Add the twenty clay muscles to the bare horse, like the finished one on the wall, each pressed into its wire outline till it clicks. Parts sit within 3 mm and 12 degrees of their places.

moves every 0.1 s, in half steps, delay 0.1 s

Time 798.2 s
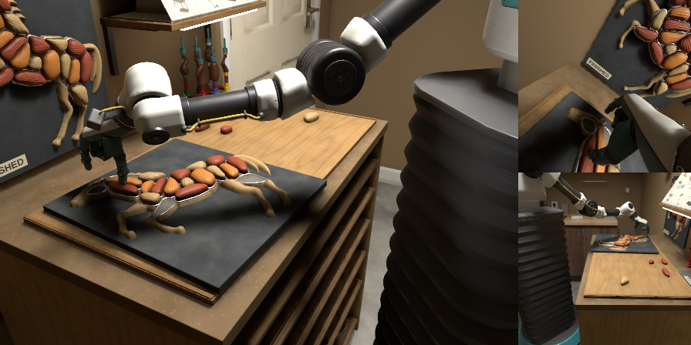C529 R419598438489599505413488548049t514504624i515592625m506544574r490540566l478539559e526547430

R511482494502500501500t501495500
R518482488499500497500t500498500
R528490483495498492500t500501500
R534494479494498489500t499502500
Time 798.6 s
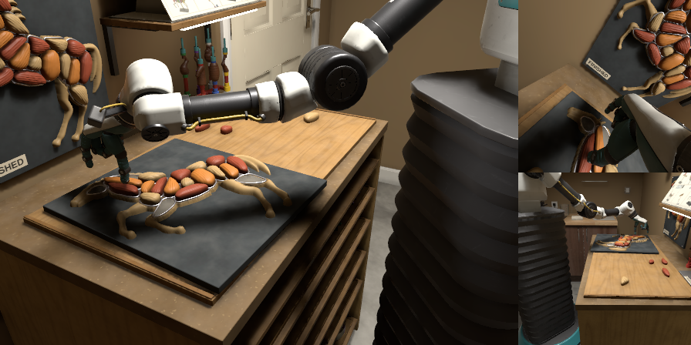C529 R421596438490599506413488548054t516499624i515592625m506544574r490540566l478539559e528550430

R534498479492498486500
R531502482494498487500
R520512486495498490500
R512526492
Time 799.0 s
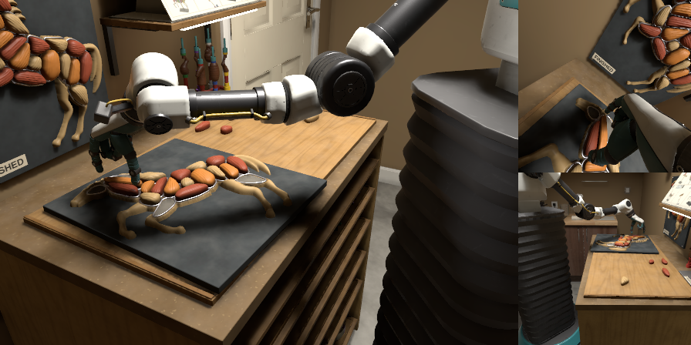C529 R427596434498600501412497547052t515501624i515592625m506544574r490540566l478539559e530552429

R507530494
R505524498
R503512499
hold
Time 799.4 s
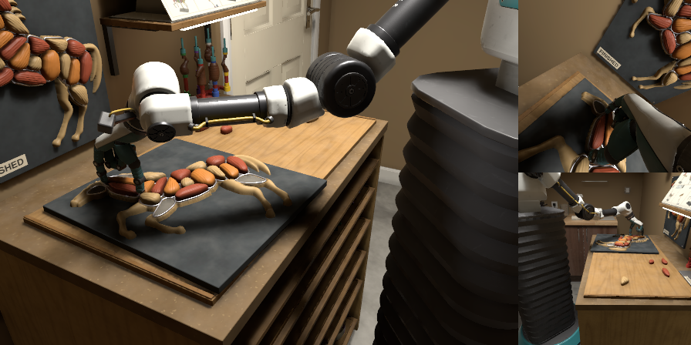C529 R428601433500600500411500546051t515502624i515592625m506544574r490540566l478539559e530552429

hold
R505510498
Rt501501500
Rt501506500i500495500
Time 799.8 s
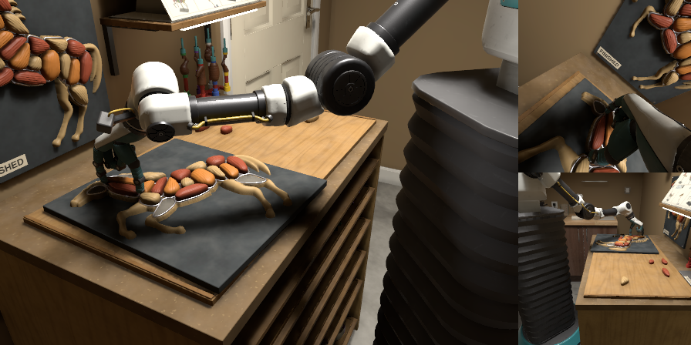C529 R428601433500600500411501546052t514501624i515592625m506544574r490540566l478539559e530551429

hold
Rt501507501i500495500
Rt501505501i500498500
Rt501510501i500494500m500500498r500500498l501500499
Rt501511500i500493500m500500497r500500497l501500497
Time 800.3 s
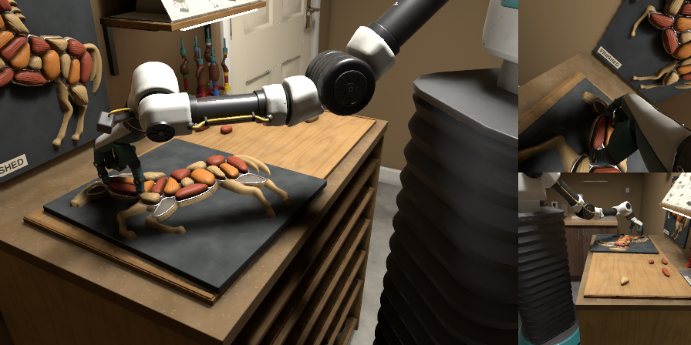C529 R428601433501600500411501546048t514502624i515587625m506544574r490540566l478539559e530551429

Rm500500497r500500497
Rt500509500i501494500m500500497r500500497l500500498
Rt500499500i500501500m500500503r500500502l500500502
R506502500r500500502l500499502
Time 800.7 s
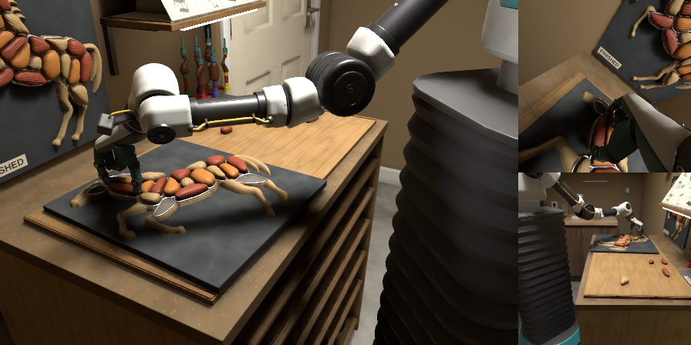C529 R428602433500600500411500546040t515509624i515584625m506544571r490540562l479540556e530552429

R504500500i500501500r500501503l500499502
R504494500t499500500r500500502l500500502
R504484500
R504468500
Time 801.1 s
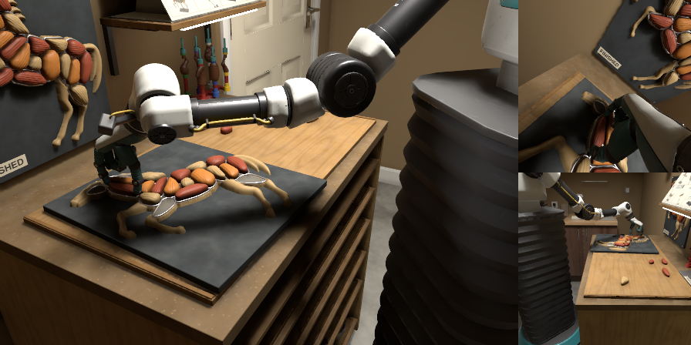C529 R428601433500600500411500546041t516508624i515585625m506544574r490541565l479539559e530552429

R503454499
R503460497
hold
hold
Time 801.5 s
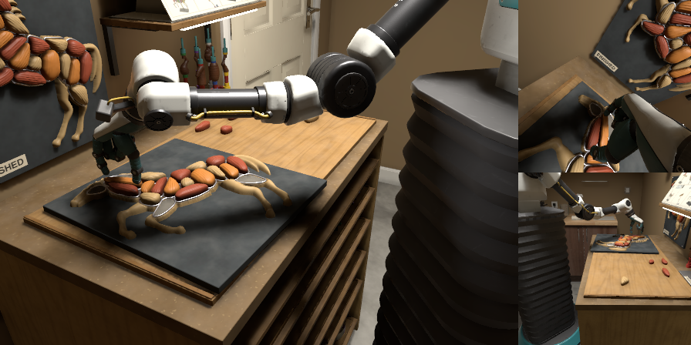C529 R428595433500600500411500546041t515508624i515585625m506544574r490540566l479539560e530552428

hold
hold
R508494514499506502500t500490500i499510500
R516490532497512501500
R530490561497522503500i500508500
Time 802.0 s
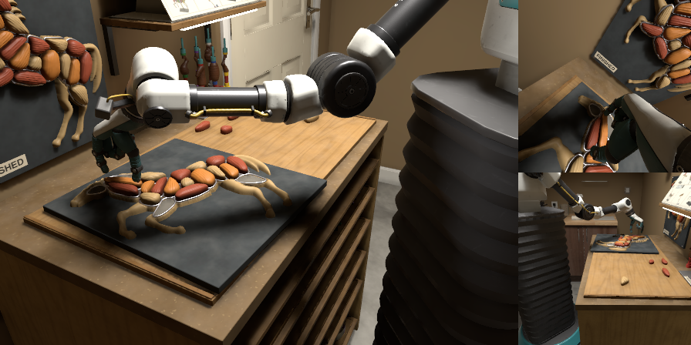C529 R429595433500600500412500547045t515506624i515588625m506544574r490540566l479539560e531552428

R540490584495532502500
R550492603494540504500
R552490610494542504500
R555492613496542505500
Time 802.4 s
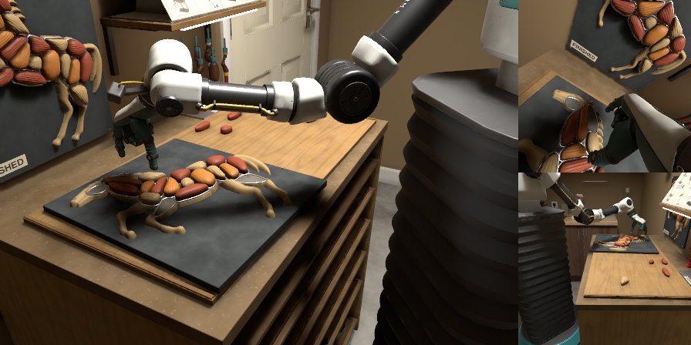C529 R435594448498600497422500563056t515499624i515596625m506544574r490540566l479539560e535558436

R553492613496544505500
R554494615496544505500
R554492615495544507500
R555494613497544507500
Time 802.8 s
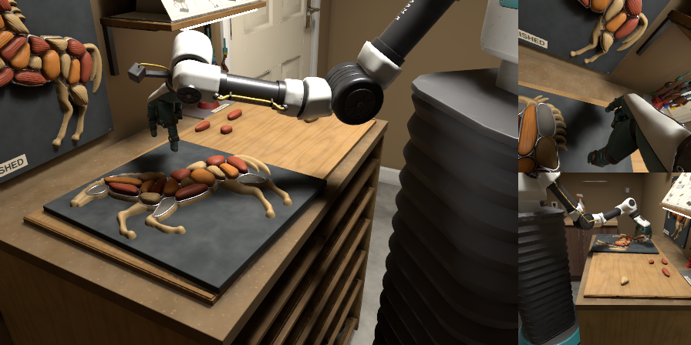C529 R444593470493600495443500582056t515499624i515596625m506544574r490540566l479539560e541563450

R556496612497544507500
R555498613498544506500
R555498613498544506500
R555506613500544506500
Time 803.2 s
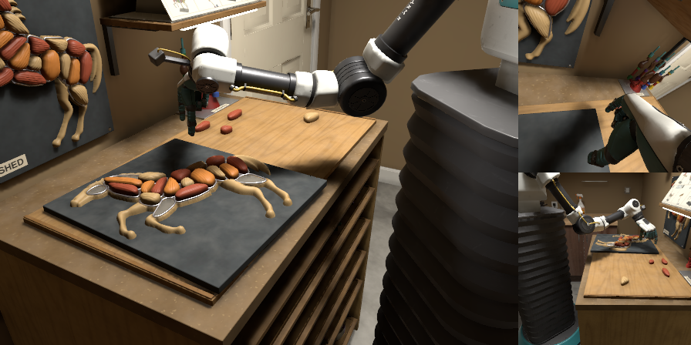C529 R454593492487599495469500595056t515499624i515596625m506544574r490540566l479539560e547564466

R556514612499544508500
R554518611501542509500
R552518608502542507500
R554516611502544507500
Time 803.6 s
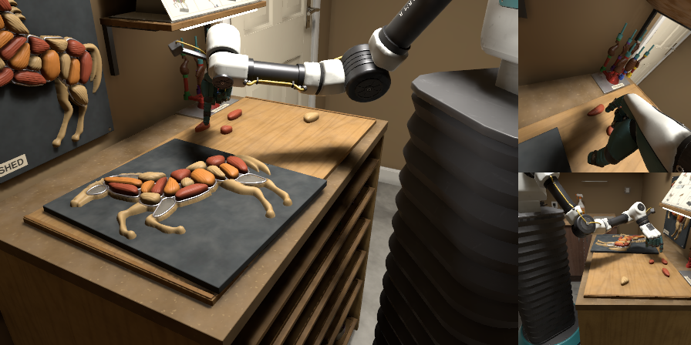C529 R464595513481598499497500600056t515499624i515596625m506544574r490540566l479539560e554561481

R554512611502544507500
R550508603502540507500
R544506592502536507500
R537508576502530505500
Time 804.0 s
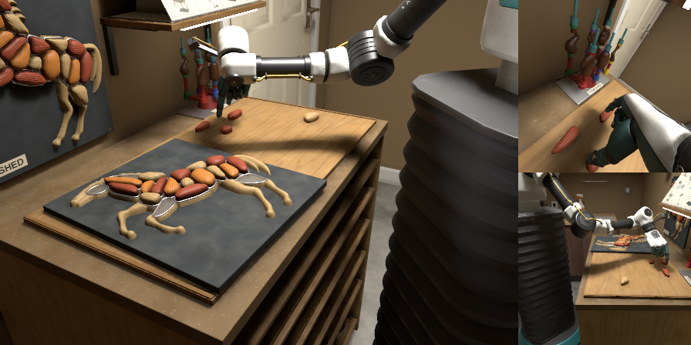C529 R473598535477597506525500597056t515499624i515596625m506544574r490540566l479539560e558556493

R529508558503524503500
R520510536502516501500
R512510520502510501500
hold
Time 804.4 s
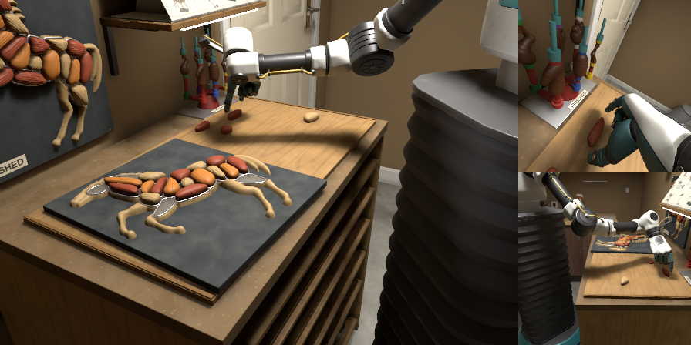C529 R479601547475596511540500591056t515499624i515596625m506544574r490540566l479539560e559553497

hold
hold
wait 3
R499496497
hold
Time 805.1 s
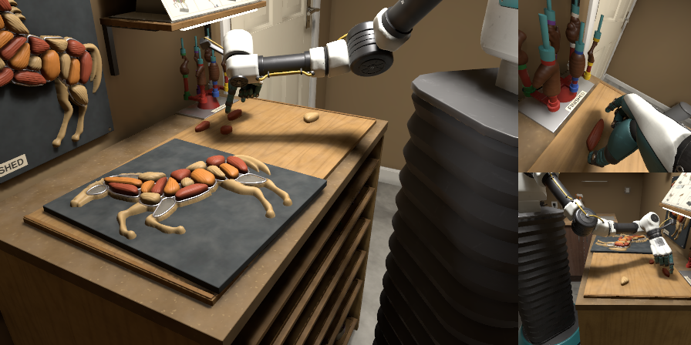C529 R479602549476596512542500591056t515499624i515596625m506544574r490540566l479539560e559553497

hold
hold
R503506497499500502500
R503516497
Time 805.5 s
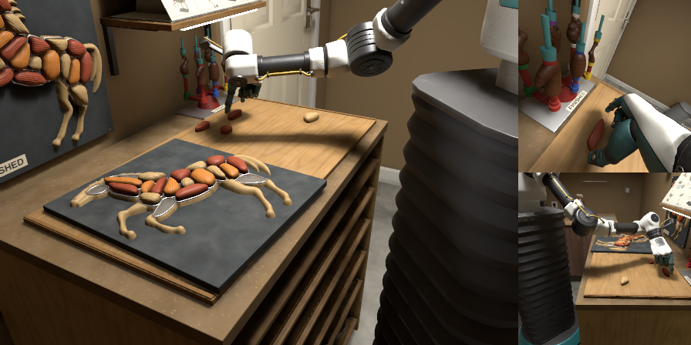C529 R479602548476596512542500591056t515499624i515596625m506544574r490540566l479539560e558553496

R503526499
R499526497
R501522498
R501514496
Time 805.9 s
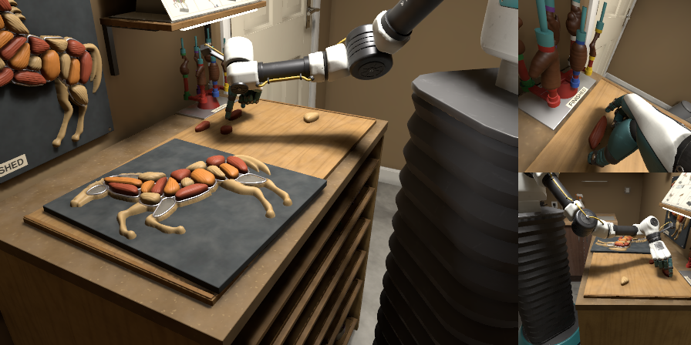C529 R479607548475596511542500591056t515499624i515596625m506544574r490540566l479539560e558554495

R503504499
hold
hold
R501496498t500506500i500494500
Rt500502500i500498500
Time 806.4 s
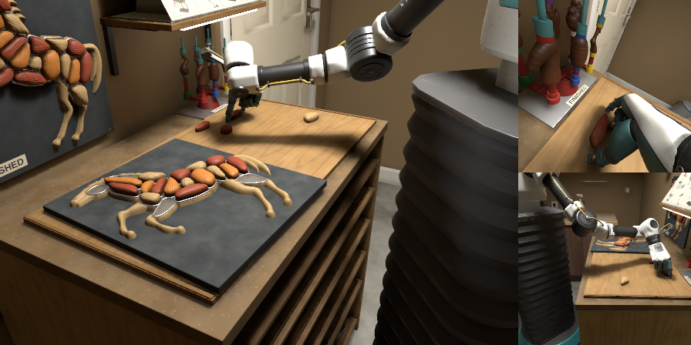C529 R479609548475596511542500591056t515499624i515595625m506544574r490540566l479539560e558555493

Rt500506501i500494501m500500498r500500498l500500498
Rt500505500i500495500m500499500r499500500l501500500
Rt500504500i500496500r500500501
Rm500500501r500500501l500500501
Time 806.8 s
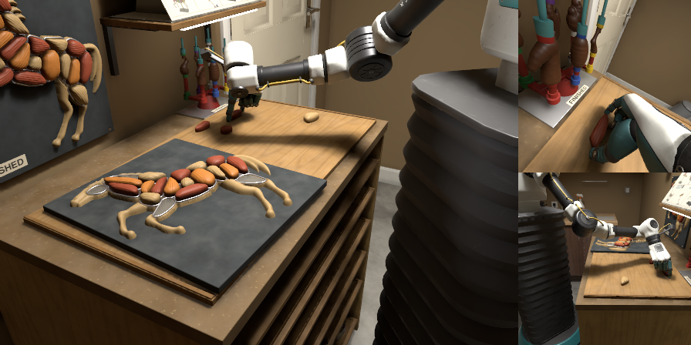C529 R479609548475596511542500591046t515505625i515589626m506543574r490540565l479539559e557555493

Ri500499500
Rt500505500i500495500m500500497r500500497l500500497
R501494498
R501484498t501507500i501493500m500500497r500500497
R501472498t501507500m500500497r500500497l501501497
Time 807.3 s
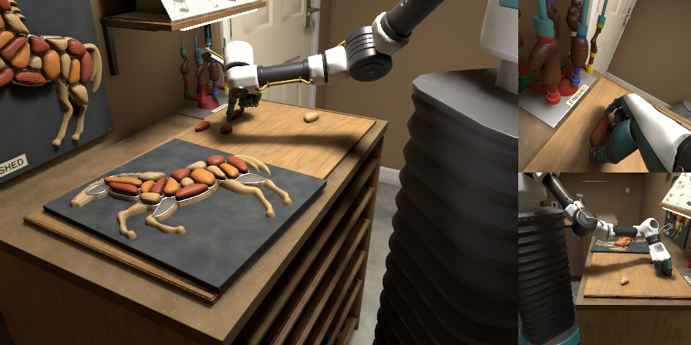C529 R479609548475596511542500591045t515506625i515588625m506543572r490540564l479539557e557555493

R503460499i500493500m500500497r500500497
R503456499t500507500m500500497r500500497l501501498
R503462499m500500497r500501497l500500498
R501474498
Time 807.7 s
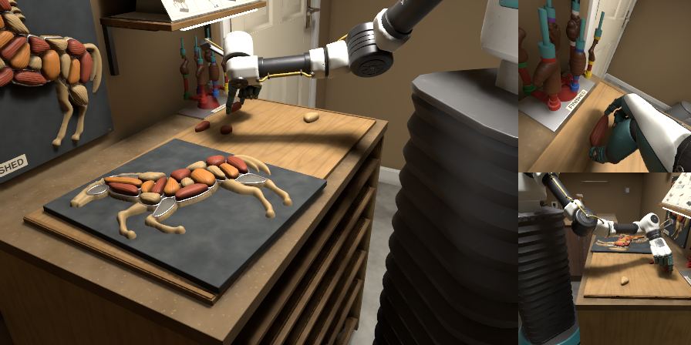C529 R479602548475596512542500591044t515506625i515587625m506543568r490540560l479540554e559553496

R501486496i501493500m500501498l500501498
R501492496
Rm500501498r500501499
hold
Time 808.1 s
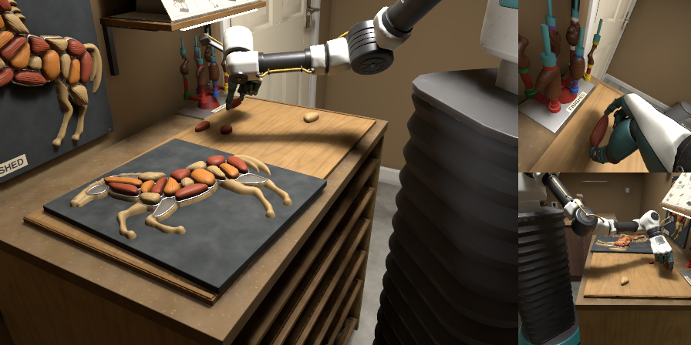C529 R479600548475596511542500591045t515506625i515587625m506544565r490541558l479541552e559552498

hold
R493494484500490500500
R483490466500480500500
R470488439500464500500
R459486418500450500500
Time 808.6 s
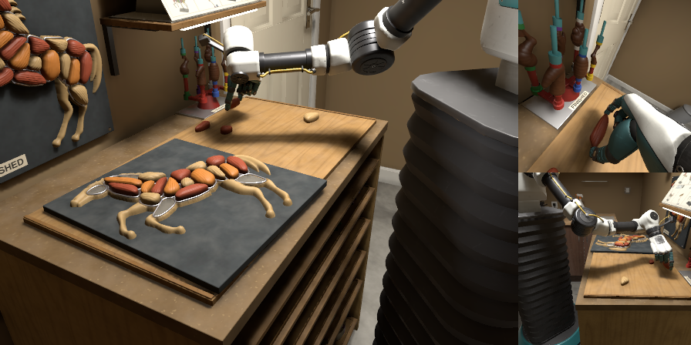C529 R478600546474596510537500593045t515506625i515587625m506545564r490542558l479541552e560552497

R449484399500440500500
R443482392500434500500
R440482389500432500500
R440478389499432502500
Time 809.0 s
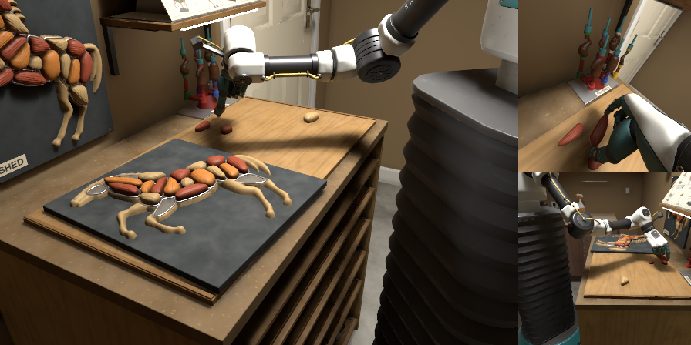C529 R469597529473596500502500600045t515506625i515587625m506545564r490542558l479541552e562557494

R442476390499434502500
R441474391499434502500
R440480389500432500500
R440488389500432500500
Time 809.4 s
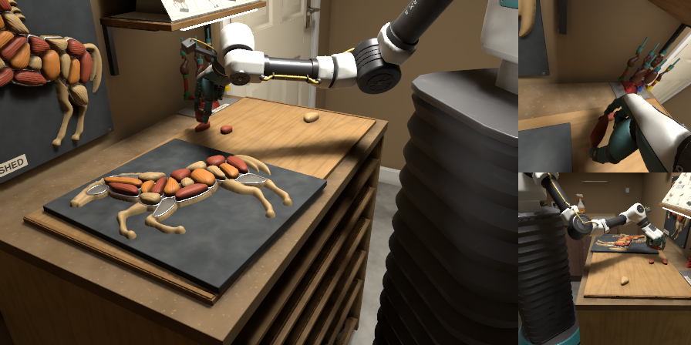C529 R457594507475596488459500591045t515506625i515587625m506545564r490542558l479541552e560561487

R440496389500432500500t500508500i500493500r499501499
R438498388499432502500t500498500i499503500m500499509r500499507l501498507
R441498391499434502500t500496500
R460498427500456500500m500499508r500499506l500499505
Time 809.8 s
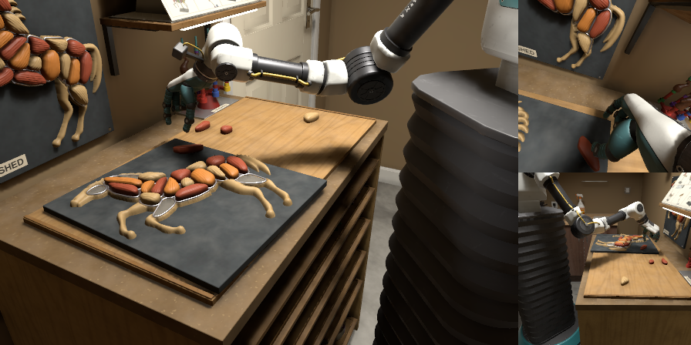C529 R446593486483596479424500565034t515514625i515580625m506544566r490542559l479540554e553563477

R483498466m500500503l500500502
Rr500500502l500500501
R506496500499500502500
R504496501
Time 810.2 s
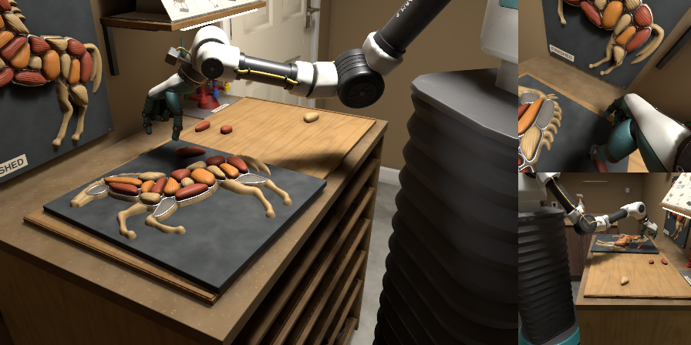C529 R441593476487596476413501548040t515509625i515584625m506543574r490541565l479539559e548562472

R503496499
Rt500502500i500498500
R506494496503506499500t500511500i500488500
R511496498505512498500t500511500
